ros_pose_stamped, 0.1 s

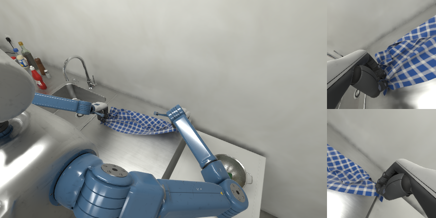R 714 -196 217, 1 0 -100, 99 14 1, 0, tips 22 58 176, 33 69 177, 9 72 179, -14 61 80, -31 59 72. L 623 339 80, 3 0 -100, -98 -21 -3, 0, tips 23 -47 174, 32 -65 176, 10 -64 175, -14 -61 79, -31 -59 72. Camera -10 -437 1149, 63 29 -72, 45 -89 3
right_pose: {position: {x: 0.7139, y: -0.1964, z: 0.2171}, orientation: {x: 0.655, y: 0.755, z: 0.005, w: 0.003}}
right_gripper: {position: 0.0000}
right_thumb: {thumb_x: 0.0220, thumb_y: 0.0582, thumb_z: 0.1765}
right_index: {index_x: 0.0328, index_y: 0.0691, index_z: 0.1775}
right_middle: {middle_x: 0.0090, middle_y: 0.0716, middle_z: 0.1788}
right_ring: {ring_x: -0.0142, ring_y: 0.0613, ring_z: 0.0796}
right_little: {little_x: -0.0312, little_y: 0.0594, little_z: 0.0724}
left_pose: {position: {x: 0.6228, y: 0.3393, z: 0.0800}, orientation: {x: -0.778, y: 0.629, z: -0.009, w: 0.009}}
left_gripper: {position: 0.0000}
left_thumb: {thumb_x: 0.0229, thumb_y: -0.0468, thumb_z: 0.1744}
left_index: {index_x: 0.0321, index_y: -0.0653, index_z: 0.1764}
left_middle: {middle_x: 0.0099, middle_y: -0.0639, middle_z: 0.1748}
left_ring: {ring_x: -0.0142, ring_y: -0.0610, ring_z: 0.0795}
left_little: {little_x: -0.0311, little_y: -0.0593, little_z: 0.0721}

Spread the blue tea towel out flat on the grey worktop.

right_pose: {position: {x: 0.7141, y: -0.1962, z: 0.2170}, orientation: {x: 0.655, y: 0.755, z: 0.005, w: 0.003}}
right_gripper: {position: 0.0004}
right_thumb: {thumb_x: 0.0251, thumb_y: 0.0910, thumb_z: 0.1621}
right_index: {index_x: 0.0292, index_y: 0.0550, index_z: 0.1711}
right_middle: {middle_x: 0.0070, middle_y: 0.0539, middle_z: 0.1688}
right_ring: {ring_x: -0.0144, ring_y: 0.0617, ring_z: 0.0793}
right_little: {little_x: -0.0304, little_y: 0.0589, little_z: 0.0722}
left_pose: {position: {x: 0.6195, y: 0.3394, z: 0.0779}, orientation: {x: -0.778, y: 0.628, z: -0.007, w: 0.008}}
left_thumb: {thumb_x: 0.0246, thumb_y: -0.0707, thumb_z: 0.1662}
left_index: {index_x: 0.0286, index_y: -0.0536, index_z: 0.1712}
left_middle: {middle_x: 0.0073, middle_y: -0.0550, middle_z: 0.1699}
left_ring: {ring_x: -0.0145, ring_y: -0.0615, ring_z: 0.0791}
left_little: {little_x: -0.0305, little_y: -0.0592, little_z: 0.0721}
